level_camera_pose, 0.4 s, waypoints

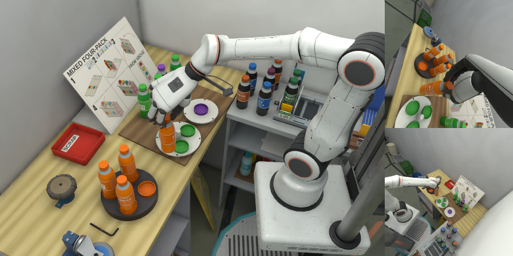R -82 867 830, -19 95 24, -81 -2 -58, 21, tips 22 46 177, 34 87 178, 9 89 179, -15 61 79, -31 59 72. Camera 1125, 0 74 67, 100 0 0
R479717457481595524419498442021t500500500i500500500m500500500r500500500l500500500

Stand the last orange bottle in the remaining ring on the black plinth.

R464721428475595518434497425006t501527491i498489496m499485494r500501500l501500500
